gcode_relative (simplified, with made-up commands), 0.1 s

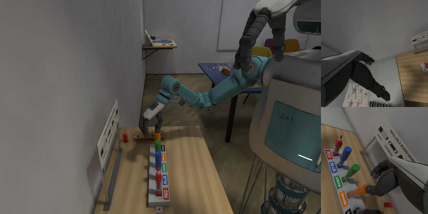R 463 -415 983, -1 0 -100, 100 -3 -1, 33, tips 15 23 124, 24 70 125, 6 70 125. L 471 28 1382, 0 0 -100, -100 0 0, 96, tips 15 12 123, 21 -106 124, 4 -106 125. Base. Camera 834 252 1465, -48 -77 -43, -85 53 -1

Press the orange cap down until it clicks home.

T1 G91 G1 X0.5 Y0.0 Z3.5 A0.0 B0.0 C0.0 S34.1
